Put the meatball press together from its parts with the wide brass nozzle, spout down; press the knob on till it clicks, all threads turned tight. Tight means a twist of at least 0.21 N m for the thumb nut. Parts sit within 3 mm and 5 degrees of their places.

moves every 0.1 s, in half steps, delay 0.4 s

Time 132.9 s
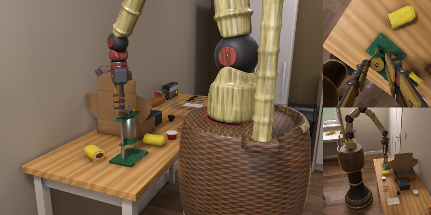C515 R459585549501600498470502595036e513434507

R555450588494532542500
R559480602497528537500
R562496608501524531500
R563508607502522527500
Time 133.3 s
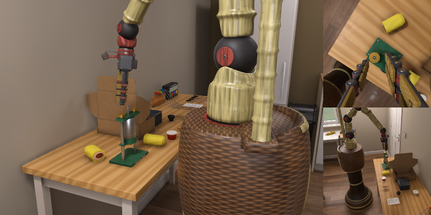C515 R462567554479598496484501599036e530425503

R565514602503522524500
R567518601504524523500
R567520601507526523500
R564522601508532525500
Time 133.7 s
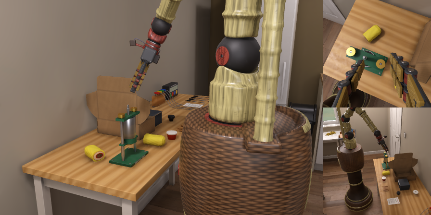C515 R475564576453589500504502600058e540429511

R562526602508538525500
R555534603510540521500
R549542603509540516500
R544552600506534510500
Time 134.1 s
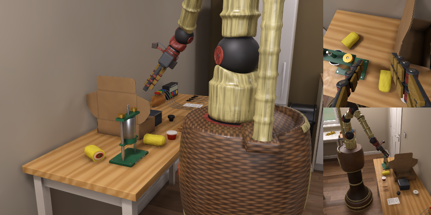C515 R490569602438577515525501597058e547438522

R540560598505526506500
R537564595505520503500
R536566593504516502500
R536568590503514500500
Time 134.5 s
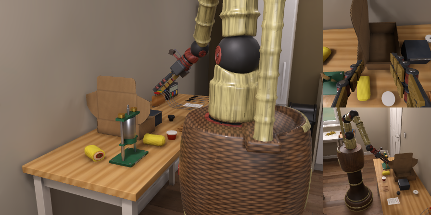C515 R502578625435567536550501586058e551450534

R536570590503512500500
R533572590503512500500
R530574590503512500500
R529572589503512500500
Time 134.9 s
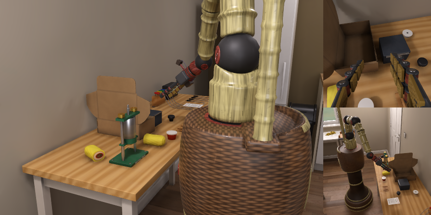C515 R509591643438565544559501581058e554466548

R528572587503512500500
R524568583503514500500
R520562572502514499500
R512548556502514499500
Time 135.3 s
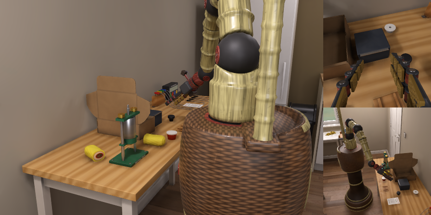C515 R517607664442564550565501576058e557485562

R503532537503514500500
R497516515
R497504500500504500500
R496498495
